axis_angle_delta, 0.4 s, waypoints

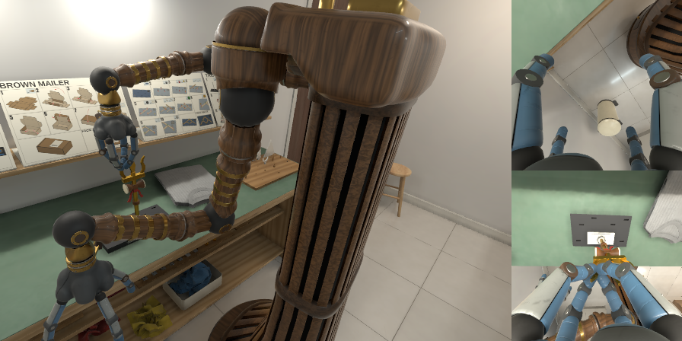R 577 258 317, -4 -5 -100, -79 -61 6, 5, tips 0 -12 179, 12 0 179, 0 13 179, -13 1 180. L 305 550 67, 0 0 -100, 0 -100 0, 195, tips 0 110 179, 110 0 179, 0 -110 179, -110 0 179. Base. Camera -283 774 791, 47 -76 -45, -82 -56 10

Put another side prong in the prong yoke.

right position: 0.0 0.0 -0.3; rotation: 0.58 -0.80 0.13 0.1; gripper: 0.0; thumb: -0.1 0.9 -0.5; index: -1.1 -0.1 -0.6; middle: -0.1 -1.3 -0.7; ring: 1.6 -0.1 -0.9
left position: 0.0 0.0 0.0
base: 0.0 0.0 0.0
